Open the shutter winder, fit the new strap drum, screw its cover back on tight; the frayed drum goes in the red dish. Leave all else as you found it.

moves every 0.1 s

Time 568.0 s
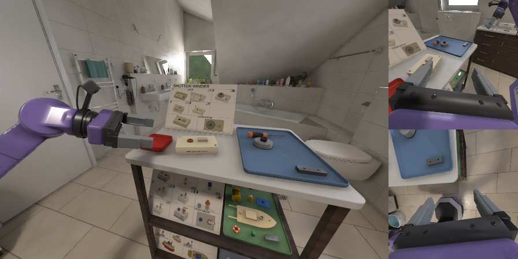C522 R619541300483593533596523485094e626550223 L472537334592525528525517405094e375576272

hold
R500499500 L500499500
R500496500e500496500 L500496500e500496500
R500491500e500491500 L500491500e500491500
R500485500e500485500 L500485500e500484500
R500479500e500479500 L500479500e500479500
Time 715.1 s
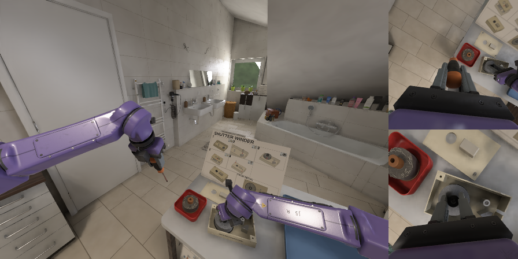C522 R532640344490592538597500524027e605571277 L466577351508592538598500479029e394550286

R500500499500500500518
hold
hold
hold
R501497499
R502488495
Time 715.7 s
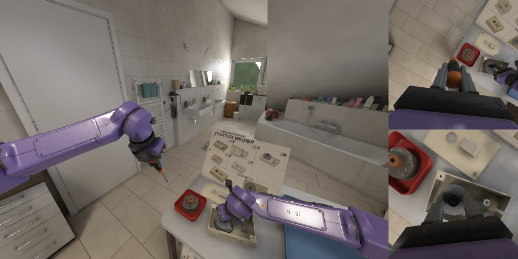C522 R532640344490592538597500524045e605571277 L466577351508592538598500479029e394550286

R503480497500496500500
R506476509500488500500
R509479526501478501500
R511486545501470501500
R513494556501464501500
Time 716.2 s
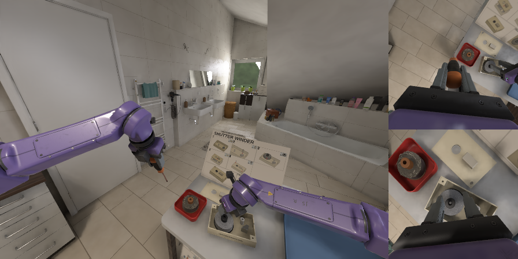C522 R534632350483592536591500542045e607570276 L466577351508592538598500479029e394550286

R513498562502461501500
R513502561502462501500
R512506555502465502500
R509512544502472501500
R506518527502482501500
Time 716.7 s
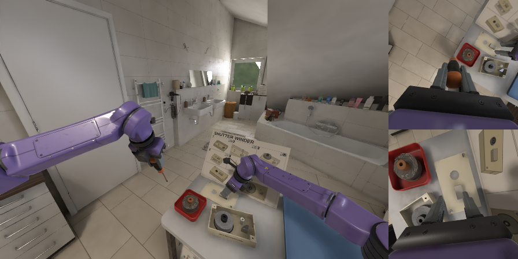C522 R539633372466591524559501581045e595578284 L466577351508592538598500479029e394550286

R502519513
hold
R500506500
hold
hold
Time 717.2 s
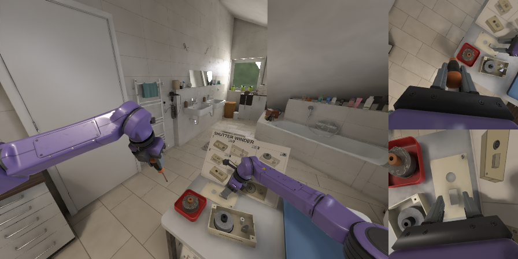C522 R540638376464591522553500585045e591582286 L466577351508592538598500479029e394550286

hold
R497508502
R494516504
R491523505
R491522505
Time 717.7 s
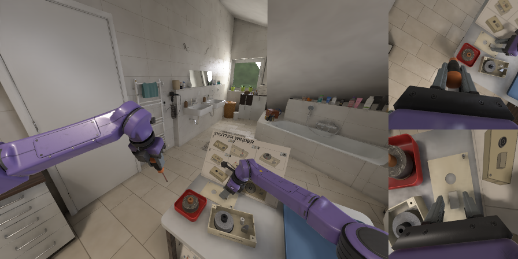C522 R538643377464591522553500585045e589584287 L466577351508592538598500479029e394550286

R494515504
hold
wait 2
R500500499500500500460
R500500500500500500460
R500500500500500500460
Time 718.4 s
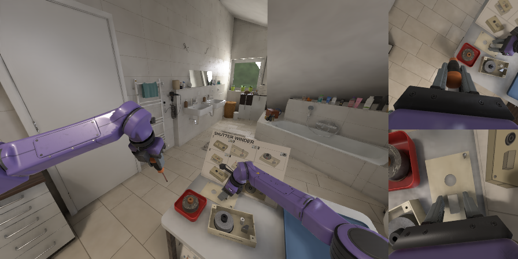C522 R537646378464591522553500585045e587586288 L466577351508592538598500479029e394550286

hold
hold
R500500500500500500477
hold
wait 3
R500489499
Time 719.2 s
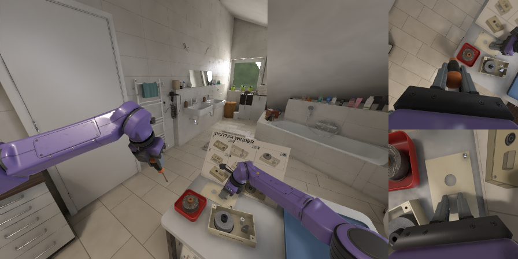C522 R537646378464591522553500585023e587586288 L466577351508592538598500479029e394550286

R500477499
R501463498
R502458493500499500500
R504462476500495500500
R507473456500491500500
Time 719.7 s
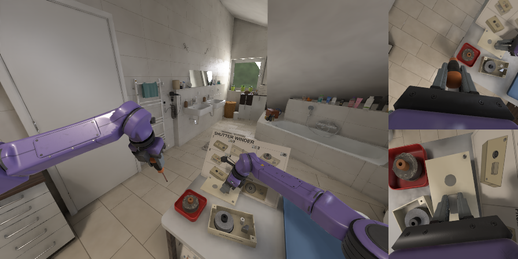C522 R537633374464591522551500586023e591579286 L466577351508592538598500479029e394550286

R510486438500487500500
R512495427499485501500
R512500425499484501500
R511502430498485500500
R508505445499488500500
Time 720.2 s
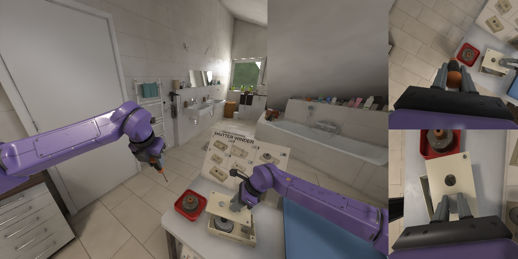C522 R542631347460590515533499594023e612576272 L466577351508592538598500478029e394550286

R505507462499492500500
R503507479
R501505491499498500500
hold
R500500499
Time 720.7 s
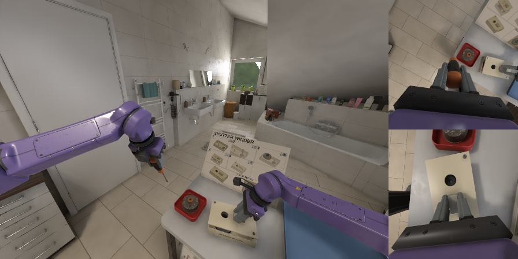C522 R543633340459591512528500596023e617576267 L466577351508592538598500479029e394550286

hold
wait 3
R500500500
R500501500
R500502500
R500504500500499500500
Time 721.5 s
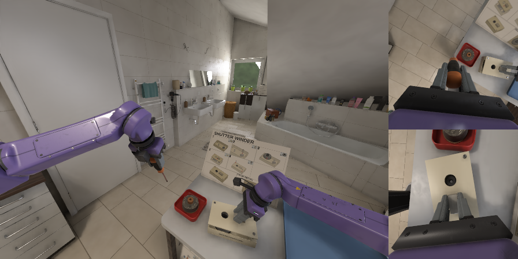C522 R543633340459591512528500596023e617576267 L466577351508592538598500479029e394550286

R500505500
R500506500
R500506500
R500506500
R500506500
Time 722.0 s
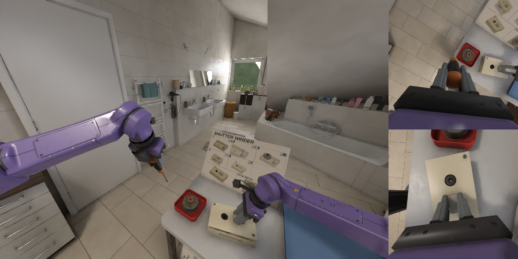C522 R543636340459591511527500596023e617577267 L466577351508592538598500479029e394550286

R500506500
R500506500
R500506499
R500506499
hold
